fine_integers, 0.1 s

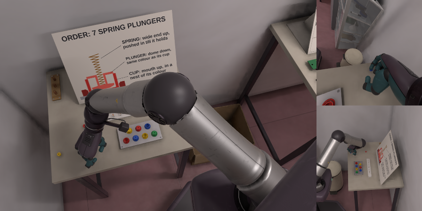R 271 478 31, 0 0 -100, -84 54 0, 12, tips 18 27 106, 17 66 108, 7 44 74, -10 41 66, -21 39 59. Base. Camera -7 271 898, 47 -3 -88, -10 -100 -2
27056,47819,3127,15105,-27528,3,1221,1791,2745,10623,1745,6582,10795,667,4351,7390,-978,4077,6596,-2111,3921,5929,0,0,0

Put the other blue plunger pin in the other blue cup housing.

25338,51386,1760,14902,-27651,-34,1226,1784,2745,10616,1751,6633,10789,667,4357,7350,-982,4078,6552,-2085,3924,5938,-22,-19,0
